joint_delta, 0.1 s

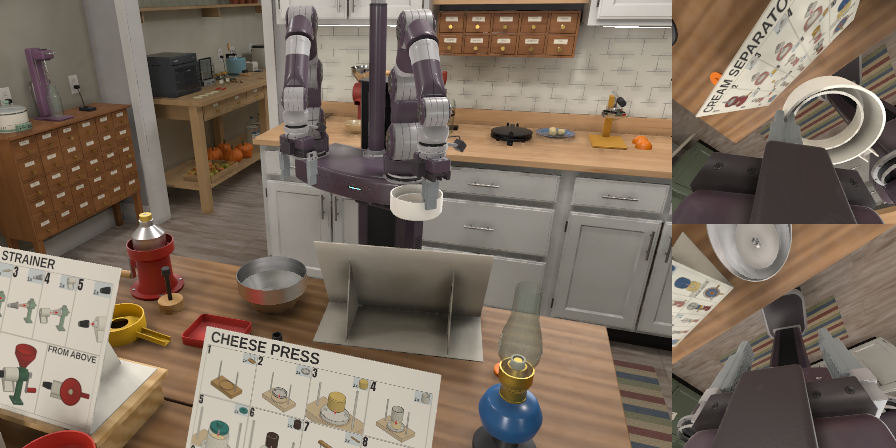R joints -35 -1 9 132 0 39 35, 283 -37 1104, 0 0 -100, 0 -100 0, 94. L joints 44 -7 21 119 -1 46 -73, 272 389 1119, -1 1 -100, -50 -87 0, 3. Torso joints 782. Base. Camera 1324 965 1588, -70 -58 -40, -63 77 -1

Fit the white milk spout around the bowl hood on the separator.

R499503500497499501501500 L501504500496501501498497 B491486463
